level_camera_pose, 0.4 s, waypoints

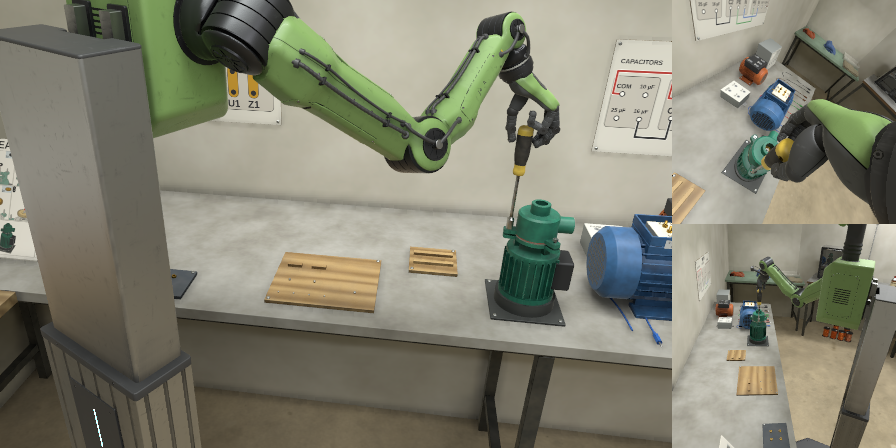R 387 382 1132, -11 99 8, 99 11 -8, 34, tips 14 22 125, 24 71 125, 7 71 125, -10 41 60. Base. Camera 767, 1 46 89, 100 -2 0
R597596533489599508599511492034t500500500i500500500m500500500r500500500 B500500500

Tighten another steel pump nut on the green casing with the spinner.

R596596533512594468578511562034r500500505
